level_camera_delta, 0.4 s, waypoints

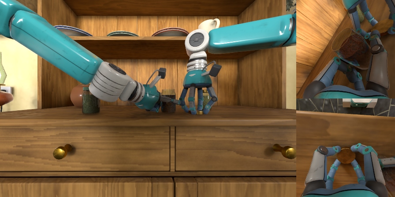R 159 37 338, 0 100 -1, -75 0 66, 39, tips 0 -24 122, 26 0 123, 0 28 122, -27 0 122. L 53 17 387, 65 25 72, 74 -2 -67, 95, tips 0 78 121, -18 0 77, 0 -30 123, 10 0 99. Head -3 0. Camera 909, 0 0 100, 100 0 0

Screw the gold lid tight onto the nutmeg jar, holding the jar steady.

R500501500500500500485t500531481i459500470m500457472r541500471 L500500500500500500462t500475505i501500503m500518497r501500498 E500500
